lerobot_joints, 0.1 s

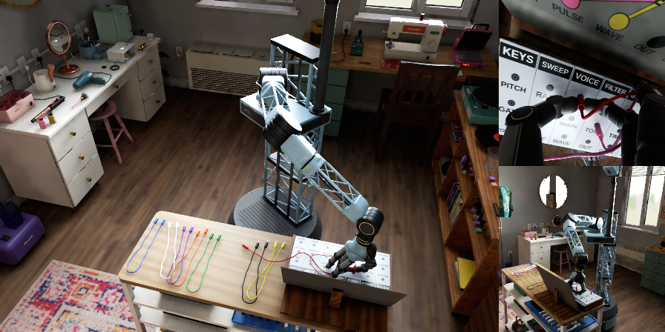R joints -50 80 51 70 111 -60 -34, 274 796 68, 7 0 -100, 82 -56 6, 6, tips 0 -17 157, 30 96 176, 0 12 159, -30 95 177. Torso joints 612. Base. Camera 1189 1318 1410, -46 -62 -63, -80 60 0
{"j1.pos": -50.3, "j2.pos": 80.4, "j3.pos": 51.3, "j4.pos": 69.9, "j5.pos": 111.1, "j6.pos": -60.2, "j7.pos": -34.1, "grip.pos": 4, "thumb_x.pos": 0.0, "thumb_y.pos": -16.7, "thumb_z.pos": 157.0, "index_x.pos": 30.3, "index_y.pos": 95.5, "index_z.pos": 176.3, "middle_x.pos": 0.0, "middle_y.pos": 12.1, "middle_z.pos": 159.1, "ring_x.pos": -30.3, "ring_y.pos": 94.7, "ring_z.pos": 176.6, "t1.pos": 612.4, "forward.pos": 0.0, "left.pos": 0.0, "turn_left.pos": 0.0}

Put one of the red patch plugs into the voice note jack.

{"j1.pos": -50.5, "j2.pos": 81.0, "j3.pos": 51.1, "j4.pos": 69.4, "j5.pos": 110.8, "j6.pos": -59.9, "j7.pos": -34.1, "grip.pos": 0, "thumb_x.pos": 0.0, "thumb_y.pos": 2.0, "thumb_z.pos": 144.8, "index_x.pos": 30.3, "index_y.pos": 95.4, "index_z.pos": 176.4, "middle_x.pos": 0.0, "middle_y.pos": -17.2, "middle_z.pos": 138.6, "ring_x.pos": -30.3, "ring_y.pos": 94.7, "ring_z.pos": 176.7, "t1.pos": 612.3, "forward.pos": 0.0, "left.pos": 0.0, "turn_left.pos": 0.0}
